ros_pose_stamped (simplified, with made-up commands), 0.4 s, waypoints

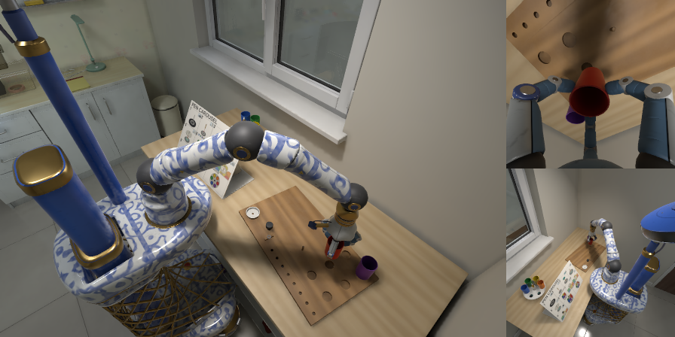R 435 -441 877, 2 -2 -100, 94 34 2, 48, tips 0 -33 138, 27 15 133, -27 15 133. Base. Camera -59 -617 1675, 45 55 -70, 78 -63 0
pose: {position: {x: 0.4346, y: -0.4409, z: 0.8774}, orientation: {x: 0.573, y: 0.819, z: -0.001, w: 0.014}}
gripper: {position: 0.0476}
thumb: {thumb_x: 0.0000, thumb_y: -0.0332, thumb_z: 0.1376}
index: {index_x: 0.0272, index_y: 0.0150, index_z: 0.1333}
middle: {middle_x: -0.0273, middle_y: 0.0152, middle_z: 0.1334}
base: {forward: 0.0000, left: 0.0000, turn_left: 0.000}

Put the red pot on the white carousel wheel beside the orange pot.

pose: {position: {x: 0.4564, y: -0.3388, z: 0.9036}, orientation: {x: 0.530, y: 0.848, z: -0.002, w: 0.019}}
gripper: {position: 0.0332}
thumb: {thumb_x: 0.0000, thumb_y: -0.0272, thumb_z: 0.1346}
index: {index_x: 0.0202, index_y: 0.0120, index_z: 0.1303}
middle: {middle_x: -0.0203, middle_y: 0.0112, middle_z: 0.1304}
base: {forward: 0.0000, left: -0.0001, turn_left: 0.000}
